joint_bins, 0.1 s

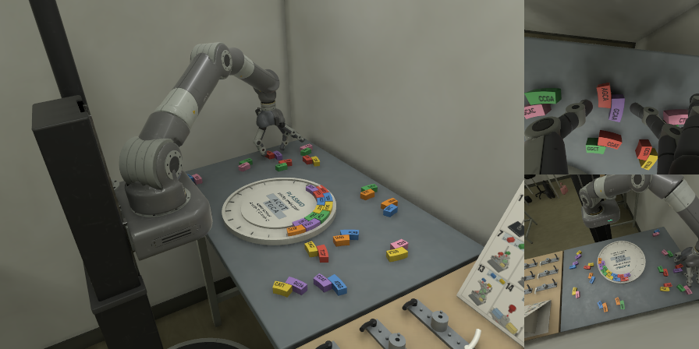R joints -42 61 -4 60 -16 69 19, 617 460 42, 2 0 -100, 100 1 2, 64, tips 0 -45 176, 30 125 157, 0 43 178, -30 125 157. Torso joints 792. Base. Camera -64 -889 720, 37 80 -47, 88 -46 -9

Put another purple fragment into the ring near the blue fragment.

128 129 128 128 128 127 129 94 128 129 128 128 128 128 128 127 128 128 128 128 128 128 128 128
